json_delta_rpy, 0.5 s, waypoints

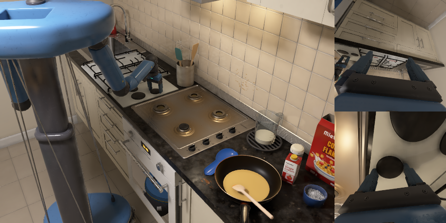R 490 -480 23, 12 -8 -99, 54 84 0, 71. L 464 224 198, 45 -42 -79, 73 68 5, 94. Base. Camera -1376 -499 1066, 84 -2 -55, -4 -100 -2

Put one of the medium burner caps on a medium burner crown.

{"right": {"position": {"x": -11.2, "y": -33.7, "z": 39.2}, "rotation": {"roll": 0.4, "pitch": 0.2, "yaw": -3.3}, "grip": 0.65}, "left": {"position": {"x": 0.0, "y": -0.2, "z": 0.0}}, "base": {"forward": 0.1, "left": -0.2, "turn_left": 0.0}}
